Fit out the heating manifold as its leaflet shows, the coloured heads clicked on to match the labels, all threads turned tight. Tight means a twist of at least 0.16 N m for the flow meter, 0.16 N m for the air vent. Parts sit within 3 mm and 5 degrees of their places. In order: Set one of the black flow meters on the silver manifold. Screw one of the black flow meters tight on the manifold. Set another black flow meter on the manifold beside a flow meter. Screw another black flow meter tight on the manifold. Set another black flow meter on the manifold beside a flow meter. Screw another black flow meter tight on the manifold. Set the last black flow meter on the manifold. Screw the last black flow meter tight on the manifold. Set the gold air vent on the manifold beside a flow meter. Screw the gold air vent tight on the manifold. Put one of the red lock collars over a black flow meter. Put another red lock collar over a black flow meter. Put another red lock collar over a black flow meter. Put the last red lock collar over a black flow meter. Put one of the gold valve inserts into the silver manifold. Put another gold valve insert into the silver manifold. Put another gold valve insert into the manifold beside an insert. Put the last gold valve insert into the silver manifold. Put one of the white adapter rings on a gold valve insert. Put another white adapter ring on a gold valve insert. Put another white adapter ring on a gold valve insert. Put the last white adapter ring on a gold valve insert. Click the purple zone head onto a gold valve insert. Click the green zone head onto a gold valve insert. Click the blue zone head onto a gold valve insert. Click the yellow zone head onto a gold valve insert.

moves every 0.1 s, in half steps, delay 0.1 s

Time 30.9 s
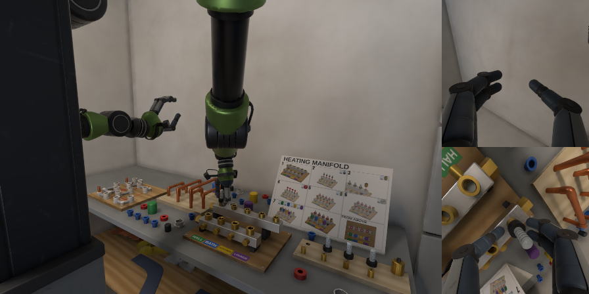C511 R502597473491595530473468591036t500473645i512526647m488526646e503517388 L458506459551453572527588538044t500531645i512470647m488470647e375511341

R506498500499340497500
R505498504501340498500
R503498503501340498500
R500498504501342498500
R500498504501342498500t500503500i500496500m500496500
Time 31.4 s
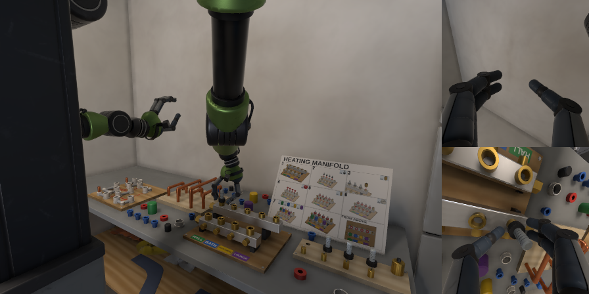C511 R502596474468595503406468511036t500473645i512526647m488526646e503515390 L458506459551453572527588538044t500531645i512470647m488470647e375511341

R498498506503342499500t500504500i500495500m500495500
R496500505503342499500t500504500
R497500503503342499500t500504500i500495500m500495500
R495498502503352499500t500499500i500499500m500499500
R497498503503396499500t500507498i500495499m500495499
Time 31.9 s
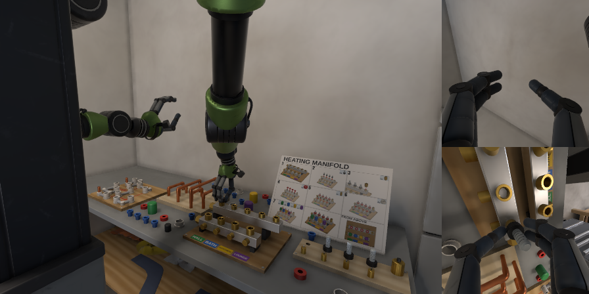C511 R502597474479595476437468430028t500477645i512522647m488522646e503514392 L458506459551453572527588538044t500531645i512470647m488470647e375511341

R499498502504456500500t500519493i500487495m500487495
R503498499502530501500t500529486i500479491m500479491
R507498494502590501500t500529485i500478490m500478490
R507496492500628500500t500529485i500478490m500476490
R508496490500646500500
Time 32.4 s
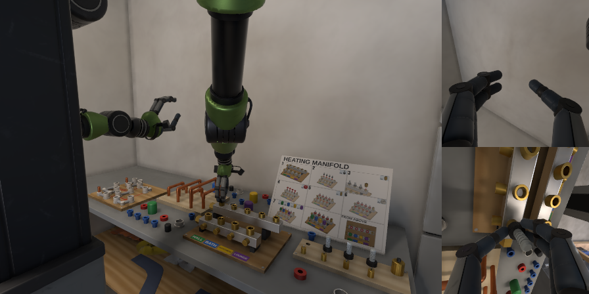C511 R502597475489595471465469412019t500481643i512516645m488518645e502514392 L458506459551453572527588538044t500531645i512470647m488470647e375511341

R506496489500654500500
R507496488501656498500
R505496487499656497500
R503496486498656499500
R502496488498656499500
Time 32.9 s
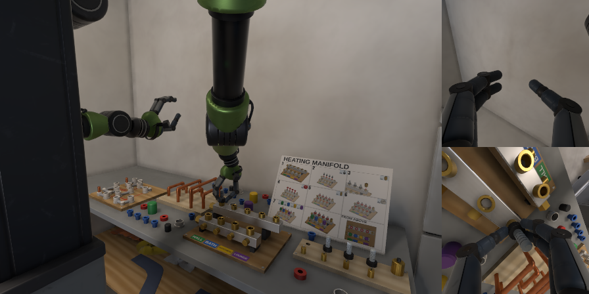C511 R502597474469595494407469480018t500481643i512516645m488518646e503516390 L458506459551453572527588538044t500531645i512470647m488470647e375510341

R500496487498656499500
R499496487498656499500
R498496489498654499500
R495496490497654501500
R495496492497654501500
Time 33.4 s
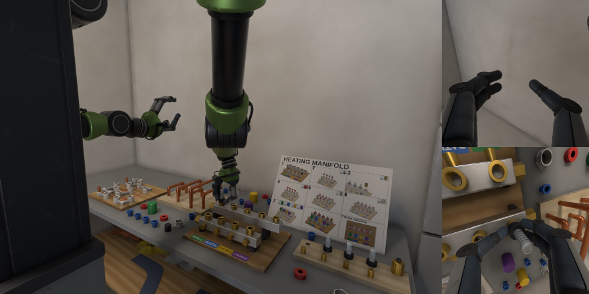C511 R502597473477595521429469563018t500482643i512516645m488518646e503517388 L458506459551453572527588538044t500531645i512470647m488470647e375510341

R495496492497654501500
R494496493499654502500
R495496496499654502500
R495496496499654502500
R496496499499656502500
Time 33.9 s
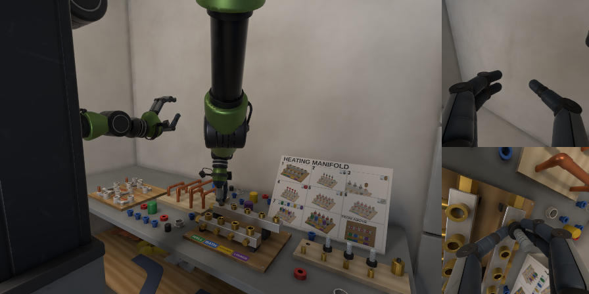C511 R501597473506595531518469593018t500482643i512516645m488518646e502517388 L458506459551453572527588538044t500531645i512470647m488470647e375510341

R496496499499656502500m500476489
R497496501499656502500
R499496502502656501500
R499496502502656501500
R501496503502656501500
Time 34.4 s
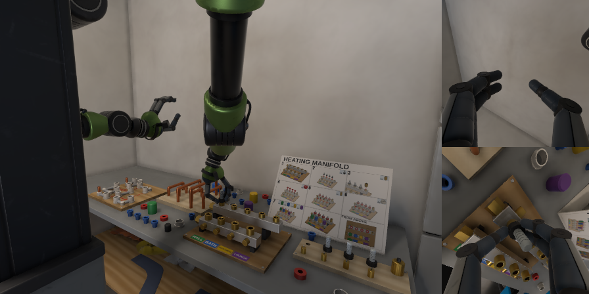C511 R501597474529595510589469533018t500482643i512516645m488518646e502516390 L458506459551453572527588538044t500531645i512470647m488470647e375510341

R504496501502656501500
R504496501502648501500t500521490i500483493m500481492
R504496500503616499500t500508497i500494498m500494498
R503496499503578499500t500499500i500501500m500501500
R501496498503542499500t500499500i500502500m500502500
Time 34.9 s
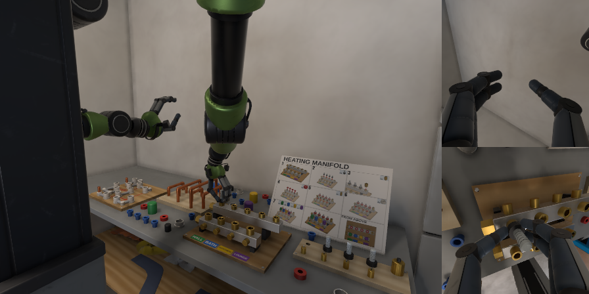C511 R501597475524595480575469442019t500481644i512516645m488517646e502514392 L458506459551453572527589538044t500531645i512470647m488470647e375510341

Rt500498500i500504500m500504500
Rt500498500i500504500m500504500
hold
Rt500499500
R503500499i500503500m500503500
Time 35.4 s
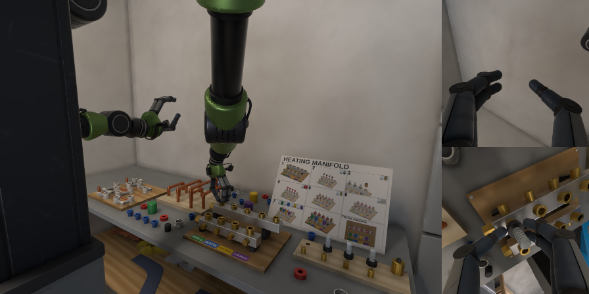C511 R501597474518595475558469424028t500477644i512521646m488522646e502514392 L458506458551453572527588538044t500531645i512470647m488470647e375510341

Rt500498501i500504501
Rt500497501m500503500
R500498496500476500500
R498498493500430500500
R497498490500388500500i500501500
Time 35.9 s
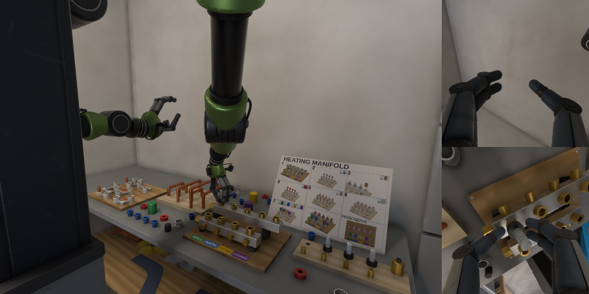C511 R501597474519595476559469426034t500474645i512525646m488525646e502514392 L458506459551453572527588538044t500531645i512470647m488470647e375511341

R495498490500360500500
R496498488502348501500
R498498489501342503500
R500498489499342502500
R502498490499342502500
